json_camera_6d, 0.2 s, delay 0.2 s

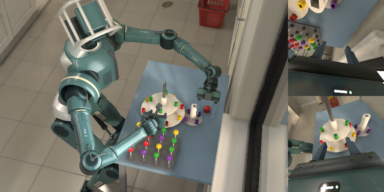R 69 87 1907, 23 -25 94, 96 21 -18, 61. L 298 86 1911, -16 96 23, 97 20 -17, 61. Base. Camera 1577, 2 -69 -72
{"right": {"position": [0.069, 0.087, 1.907], "rotation": [0.156, -0.945, -0.288, 0.960, 0.214, -0.180], "gripper": 0.061}, "left": {"position": [0.298, 0.086, 1.911], "rotation": [0.207, -0.193, 0.959, 0.965, 0.200, -0.168], "gripper": 0.061}, "base": [0.000, 0.000, 0.000]}

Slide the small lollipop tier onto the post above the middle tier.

{"right": {"position": [0.069, 0.087, 1.907], "rotation": [0.156, -0.945, -0.288, 0.960, 0.213, -0.181], "gripper": 0.061}, "left": {"position": [0.286, 0.059, 1.929], "rotation": [0.241, -0.451, 0.860, 0.966, 0.200, -0.166], "gripper": 0.061}, "base": [0.000, 0.000, 0.000]}
